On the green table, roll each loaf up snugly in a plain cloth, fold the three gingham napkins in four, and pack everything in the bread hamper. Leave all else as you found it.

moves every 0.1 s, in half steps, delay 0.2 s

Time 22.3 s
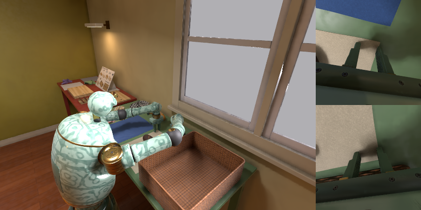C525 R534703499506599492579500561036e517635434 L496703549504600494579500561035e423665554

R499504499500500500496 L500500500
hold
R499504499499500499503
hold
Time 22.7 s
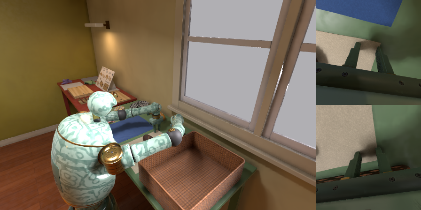C525 R534703499506600492579500561032e517635434 L496704549504600494579500561035e423666554

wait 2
L500500500
L500504500
L501506499
L499508499
R500506500
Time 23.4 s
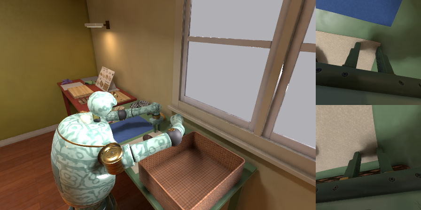C525 R534703499507599492579499561035e517635434 L496704549504600494579500561035e423666554

L500506500
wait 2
R500506497500500500493 L499506499500500500493
hold
R497506497500500500495 L497506497499500499490
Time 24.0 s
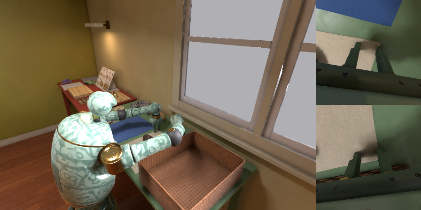C525 R534703499507599492579499561035e517635434 L496704549504600495579500561035e424666554

R496506496 L496506496
R496506496499498501495 L496506496500500500496
R494506495 L496506496
R496506496500500500495 L496506496499500501495
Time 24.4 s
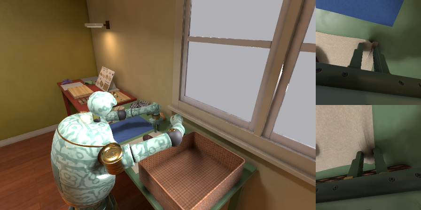C525 R534703499507599492579499561019e518635433 L496704548505600494579500561019e423666554

R494506495 L493506496
R494506495500500500496 L494506497500500500496
L496506496
R496504496499500501497 L496506496500500500497
